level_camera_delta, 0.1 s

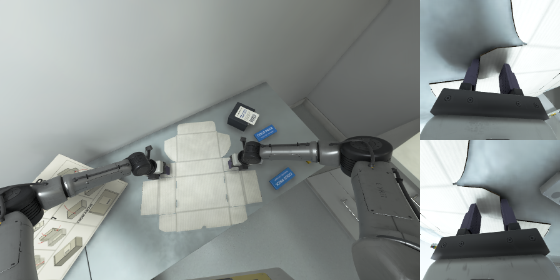R 127 767 204, -28 96 -3, 95 29 10, 41. L -234 767 167, 28 96 3, 95 -29 10, 41. Base. Head -6 66. Camera 788, 0 91 41, 100 0 0

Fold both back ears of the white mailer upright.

R489482499500500501498 L511483502500500499498 B500500500 E501500
